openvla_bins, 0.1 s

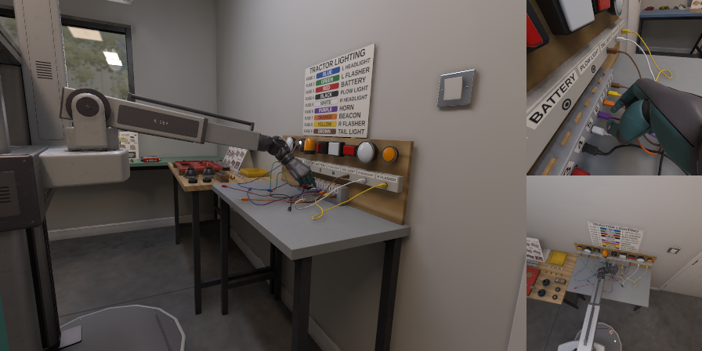R 214 34 1152, 52 72 46, 38 28 -88, 0, tips 12 35 120, 15 66 123, 7 32 71, -8 29 65, -17 30 57. Base. Camera 1074, 2 -99 -17

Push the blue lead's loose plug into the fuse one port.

113 118 135 125 136 128 21 129 126 128 128 129 128 128 129 133 128 128 127 129 128 127 128 128 128
